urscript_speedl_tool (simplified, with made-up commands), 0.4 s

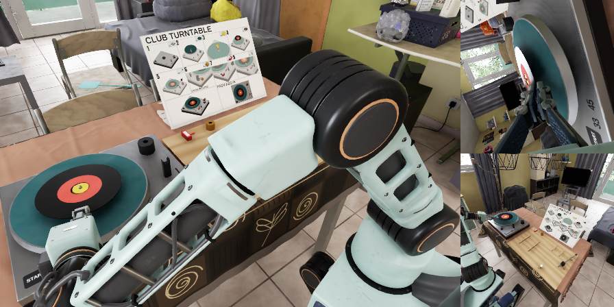R -275 455 363, -41 41 81, 17 91 -37, 2. Base. Camera 583, 1 63 78, 100 -2 0

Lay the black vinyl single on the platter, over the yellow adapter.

speedl(in_tool([0.000, 0.001, -0.001, -0.01, 0.00, -0.02]), a=5)
rq_move(224)
set_base([0.000, 0.000, 0.000])
